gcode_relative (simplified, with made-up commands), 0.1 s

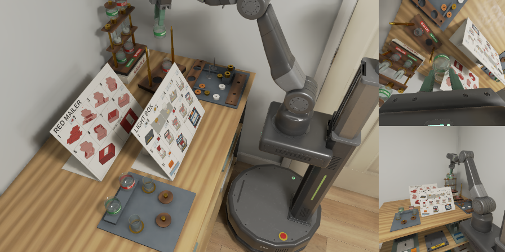R 695 -59 427, 12 12 -99, -70 71 1, 34. Base. Camera 162 1042 1165, 22 -61 -76, -94 -34 0

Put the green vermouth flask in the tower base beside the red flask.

G91 G1 X12.8 Y-12.4 Z-19.7 A-0.1 B0.1 C-2.6 S1.2
